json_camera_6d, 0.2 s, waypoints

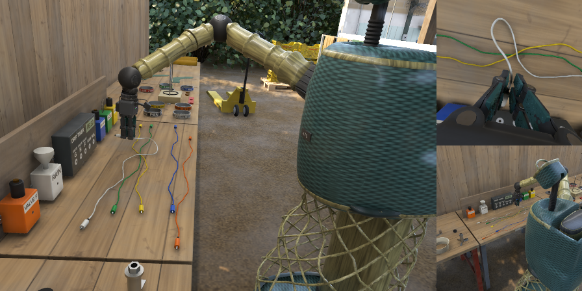R -372 -47 1335, -13 92 36, -6 36 -93, 12. Base. Camera 575, 9 -93 -37
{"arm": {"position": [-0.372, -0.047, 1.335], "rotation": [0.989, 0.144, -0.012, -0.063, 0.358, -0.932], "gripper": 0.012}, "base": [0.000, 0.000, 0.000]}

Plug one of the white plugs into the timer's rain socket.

{"arm": {"position": [-0.395, -0.027, 1.309], "rotation": [0.990, 0.112, 0.088, 0.041, 0.370, -0.928], "gripper": 0.000}, "base": [0.000, 0.000, 0.000]}
